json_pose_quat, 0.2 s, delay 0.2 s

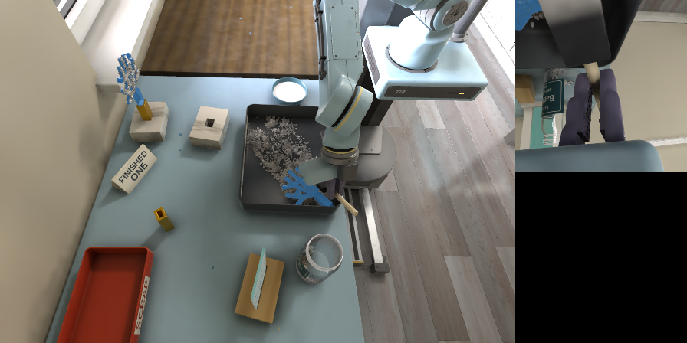R 594 -327 80, 39 13 -91, -32 95 0, 9. Base. Camera 865 -498 614, -51 0 -86, -2 100 1
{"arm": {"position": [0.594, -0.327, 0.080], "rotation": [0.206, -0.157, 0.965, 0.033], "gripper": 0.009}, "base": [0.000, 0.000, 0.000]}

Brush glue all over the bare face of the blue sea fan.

{"arm": {"position": [0.527, -0.335, 0.117], "rotation": [0.198, -0.201, 0.958, 0.041], "gripper": 0.000}}
